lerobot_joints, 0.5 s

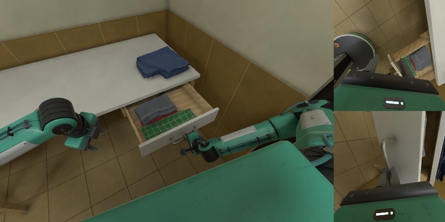R joints 43 59 -104 117 -23 -56 13, 453 -257 702, 75 11 -65, 64 10 76, 12. L joints 61 43 -70 130 64 -95 138, 453 131 935, 18 -10 -98, 84 -51 20, 60. Torso joints 647. Base. Head -20 52. Camera 122 -27 1432, 58 -21 -78, -34 -94 0
{"right_j1.pos": 43.0, "right_j2.pos": 58.6, "right_j3.pos": -103.9, "right_j4.pos": 117.5, "right_j5.pos": -22.5, "right_j6.pos": -55.9, "right_j7.pos": 12.7, "right_grip.pos": 11, "left_j1.pos": 60.9, "left_j2.pos": 42.8, "left_j3.pos": -70.1, "left_j4.pos": 129.5, "left_j5.pos": 63.8, "left_j6.pos": -95.0, "left_j7.pos": 138.4, "left_grip.pos": 55, "t1.pos": 647.5, "forward.pos": 0.0, "left.pos": 0.0, "turn_left.pos": 0.0, "pan.pos": -20.1, "tilt.pos": 51.6}

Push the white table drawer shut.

{"right_j1.pos": 47.3, "right_j2.pos": 54.6, "right_j3.pos": -102.4, "right_j4.pos": 111.2, "right_j5.pos": -16.8, "right_j6.pos": -52.2, "right_j7.pos": 10.9, "right_grip.pos": 0, "left_j1.pos": 60.9, "left_j2.pos": 42.7, "left_j3.pos": -70.0, "left_j4.pos": 129.4, "left_j5.pos": 64.0, "left_j6.pos": -95.0, "left_j7.pos": 138.3, "left_grip.pos": 55, "t1.pos": 647.0, "forward.pos": -0.1, "left.pos": 0.0, "turn_left.pos": 0.0, "pan.pos": -20.0, "tilt.pos": 51.6}
